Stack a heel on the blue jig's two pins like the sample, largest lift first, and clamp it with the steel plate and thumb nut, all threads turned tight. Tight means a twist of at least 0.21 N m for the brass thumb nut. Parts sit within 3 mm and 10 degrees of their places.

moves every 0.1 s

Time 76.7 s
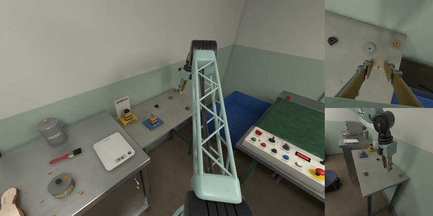C538 R544671546481597517565499576044e547551422

R478454467498502499500
R474459462
R470465457498502500500
R467469452498502500500
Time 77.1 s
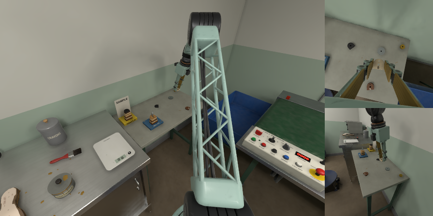C538 R533655530483597519568498574044e540523410

R465474448497502500500
R463477446497502500500
R462482446497502501500
R462485445497502501500
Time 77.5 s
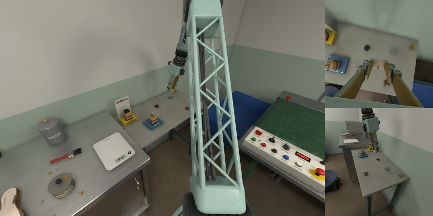C538 R518646508483597520570498571044e532501395

R462489445497502500500
R461492444497502500500
R461495444497502500500
R461499444497502501500
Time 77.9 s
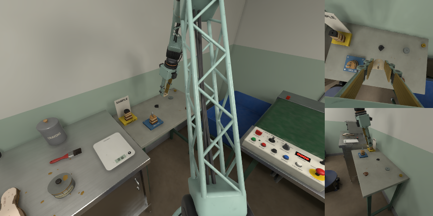C538 R502642486484597520573498568044e522486381

R461503444497502501500
R462506444497502501500
R464511448497502500500
R468516453
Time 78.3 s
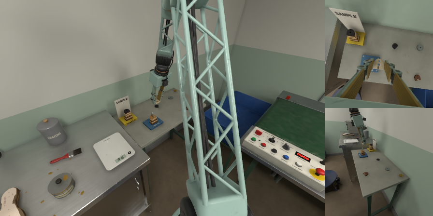C538 R487645464485597520576498565044e513477369

R475522465498501501500
R484525477
R492524489498500501500
R497518497
